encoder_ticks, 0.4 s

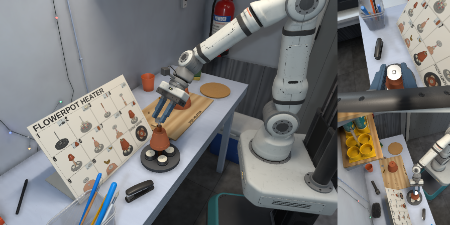R joints 5 1 131 64 41 75, 499 95 1004, 43 55 -72, 79 -61 0, 28. Torso joints 410. Camera 366 763 1500, 12 -81 -57, -99 -15 0
2101,2055,3534,2775,2512,2902,28,410

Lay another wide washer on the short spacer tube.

2101,2058,3537,2781,2509,2894,18,410
